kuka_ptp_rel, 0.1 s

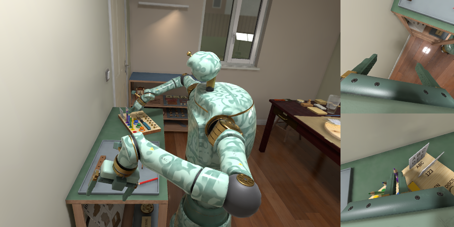R joints 82 93 -94 113 -143 40 -141, 497 -503 107, 70 -8 -71, -10 -99 2, 8. L joints 122 80 -106 118 110 -85 -18, 486 372 220, 42 -9 -90, -90 -16 -41, 105. Torso joints 298. Base. Camera 367 873 735, -11 -90 -41, -99 10 6

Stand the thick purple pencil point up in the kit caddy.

R: PTP_REL {A1 -0.24, A2 -0.15, A3 -0.21, A4 -0.20, A5 -0.41, A6 -0.41, A7 0.56}
R: GRIP(8.0)
